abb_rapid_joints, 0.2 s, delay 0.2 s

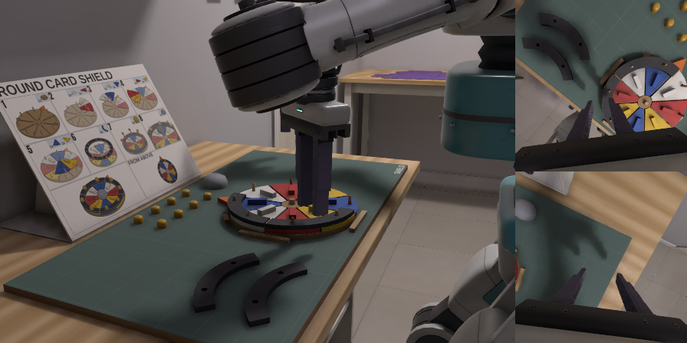R joints 94 43 -107 79 -84 78 19, 539 -291 104, -1 0 -100, 27 -96 0, 71. L joints 67 48 -83 132 -109 93 133, 313 161 77, 0 0 -100, 77 -64 0, 37. Torso joints 309. Base. Camera 66 874 359, 42 -86 -29, -90 -43 -2
T_ROB_R: MoveAbsJ [94.4,43.4,-106.6,79.1,-84.0,77.6,18.8], vmax, fine, tool0;
T_ROB_R: g_MoveTo 71.5;
T_ROB_L: MoveAbsJ [66.6,47.6,-82.7,132.0,-108.6,92.7,132.8], vmax, fine, tool0;
T_ROB_L: g_MoveTo 37.0;
Set_torso [309.3];
Set_base [0.0,0.0,0.0];

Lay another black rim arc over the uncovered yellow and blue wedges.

T_ROB_L: MoveAbsJ [63.6,68.7,-77.4,134.1,-105.3,87.6,136.6], vmax, fine, tool0;
T_ROB_L: g_MoveTo 43.0;
